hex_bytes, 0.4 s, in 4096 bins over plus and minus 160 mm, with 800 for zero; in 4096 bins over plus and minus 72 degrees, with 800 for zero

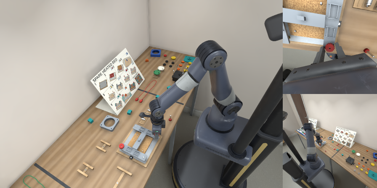R 36 874 566, -1 100 0, 7 1 100, 37. Base. Camera 1753, -4 70 72, 100 6 0

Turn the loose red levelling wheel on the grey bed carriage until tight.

7F97FB7FC7FD7FC7D4FFF800800800
